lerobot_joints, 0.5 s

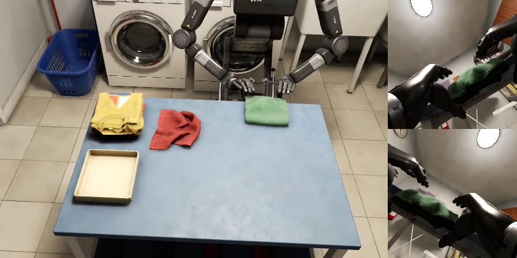R joints 16 30 -67 88 -113 -64 134, 447 -73 -5, 95 24 -18, 16 9 98, 96, tips 15 -12 123, 21 106 124, 4 106 125, -12 107 122, -28 104 102. L joints 15 28 -66 87 -114 -63 133, 447 61 -6, 95 -24 -18, -16 9 -98, 96, tips 15 12 123, 21 -105 124, 4 -106 125, -13 -107 122, -27 -101 104. Torso joints 287. Base. Camera 1620 -280 1034, -69 -2 -73, -4 100 2
{"right_j1.pos": 15.6, "right_j2.pos": 29.7, "right_j3.pos": -66.9, "right_j4.pos": 87.9, "right_j5.pos": -113.1, "right_j6.pos": -63.9, "right_j7.pos": 134.0, "right_grip.pos": 100, "right_thumb_x.pos": 15.0, "right_thumb_y.pos": -12.2, "right_thumb_z.pos": 123.0, "right_index_x.pos": 21.1, "right_index_y.pos": 105.8, "right_index_z.pos": 124.0, "right_middle_x.pos": 4.2, "right_middle_y.pos": 106.1, "right_middle_z.pos": 125.4, "right_ring_x.pos": -12.3, "right_ring_y.pos": 106.9, "right_ring_z.pos": 121.8, "right_little_x.pos": -28.2, "right_little_y.pos": 104.1, "right_little_z.pos": 102.4, "left_j1.pos": 15.0, "left_j2.pos": 27.8, "left_j3.pos": -66.0, "left_j4.pos": 87.3, "left_j5.pos": -114.0, "left_j6.pos": -63.0, "left_j7.pos": 133.2, "left_grip.pos": 100, "left_thumb_x.pos": 14.8, "left_thumb_y.pos": 12.1, "left_thumb_z.pos": 123.0, "left_index_x.pos": 21.5, "left_index_y.pos": -105.2, "left_index_z.pos": 124.4, "left_middle_x.pos": 4.2, "left_middle_y.pos": -105.9, "left_middle_z.pos": 125.0, "left_ring_x.pos": -12.7, "left_ring_y.pos": -106.5, "left_ring_z.pos": 121.8, "left_little_x.pos": -27.2, "left_little_y.pos": -100.9, "left_little_z.pos": 104.0, "t1.pos": 286.5, "forward.pos": 0.0, "left.pos": 0.0, "turn_left.pos": 0.0}

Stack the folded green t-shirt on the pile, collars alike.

{"right_j1.pos": 18.1, "right_j2.pos": 27.9, "right_j3.pos": -66.7, "right_j4.pos": 83.9, "right_j5.pos": -113.6, "right_j6.pos": -64.1, "right_j7.pos": 136.0, "right_grip.pos": 100, "right_thumb_x.pos": 15.0, "right_thumb_y.pos": -12.3, "right_thumb_z.pos": 123.4, "right_index_x.pos": 21.0, "right_index_y.pos": 105.0, "right_index_z.pos": 124.8, "right_middle_x.pos": 4.2, "right_middle_y.pos": 106.8, "right_middle_z.pos": 125.3, "right_ring_x.pos": -12.2, "right_ring_y.pos": 106.8, "right_ring_z.pos": 121.9, "right_little_x.pos": -28.3, "right_little_y.pos": 104.4, "right_little_z.pos": 102.2, "left_j1.pos": 17.6, "left_j2.pos": 26.2, "left_j3.pos": -65.9, "left_j4.pos": 83.4, "left_j5.pos": -114.4, "left_j6.pos": -63.0, "left_j7.pos": 135.5, "left_grip.pos": 100, "left_thumb_x.pos": 14.8, "left_thumb_y.pos": 12.3, "left_thumb_z.pos": 123.3, "left_index_x.pos": 21.4, "left_index_y.pos": -105.2, "left_index_z.pos": 124.6, "left_middle_x.pos": 4.2, "left_middle_y.pos": -106.1, "left_middle_z.pos": 125.0, "left_ring_x.pos": -12.8, "left_ring_y.pos": -106.5, "left_ring_z.pos": 121.9, "left_little_x.pos": -27.6, "left_little_y.pos": -104.7, "left_little_z.pos": 101.8, "t1.pos": 286.5, "forward.pos": -0.1, "left.pos": 0.0, "turn_left.pos": 0.0}
